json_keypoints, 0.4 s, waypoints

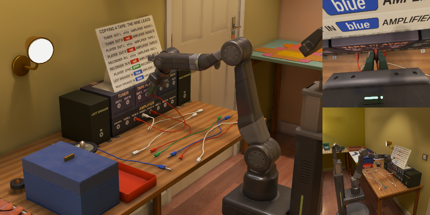R 664 -25 953, 51 1 -86, 1 -100 0, 11. Base. Camera -775 1727 1738, 58 -74 -35, -79 -62 -1
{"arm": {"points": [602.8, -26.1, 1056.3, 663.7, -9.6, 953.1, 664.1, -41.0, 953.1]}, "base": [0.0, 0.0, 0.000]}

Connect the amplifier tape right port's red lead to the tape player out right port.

{"arm": {"points": [611.6, -25.6, 1054.7, 677.3, -14.6, 954.3, 677.5, -34.9, 954.3]}, "base": [0.5, -0.1, 0.000]}
